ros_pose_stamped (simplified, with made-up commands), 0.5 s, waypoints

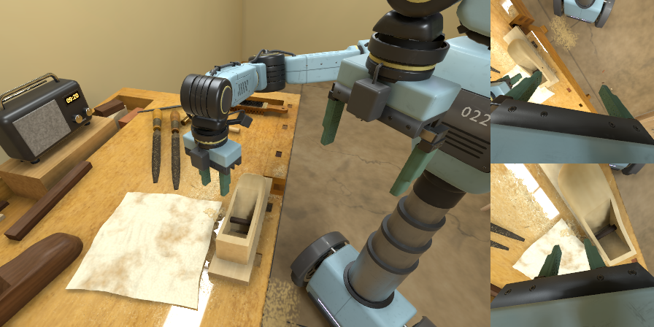R 538 -240 115, 0 1 -100, -38 92 1, 44. L 414 -17 299, 0 0 -100, 0 100 0, 110. Camera 692 128 517, -40 -64 -65, -85 52 2
right_pose: {position: {x: 0.5384, y: -0.2402, z: 0.1152}, orientation: {x: -0.196, y: 0.981, z: 0.006, w: 0.002}}
right_gripper: {position: 0.0439}
left_pose: {position: {x: 0.4143, y: -0.0165, z: 0.2994}, orientation: {x: 0.000, y: -1.000, z: 0.000, w: 0.000}}
left_gripper: {position: 0.1100}

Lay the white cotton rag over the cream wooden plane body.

right_pose: {position: {x: 0.5674, y: -0.2695, z: 0.0429}, orientation: {x: -0.116, y: 0.993, z: 0.003, w: 0.005}}
right_gripper: {position: 0.0437}
left_pose: {position: {x: 0.4142, y: -0.0164, z: 0.2994}, orientation: {x: 0.000, y: -1.000, z: 0.000, w: 0.000}}
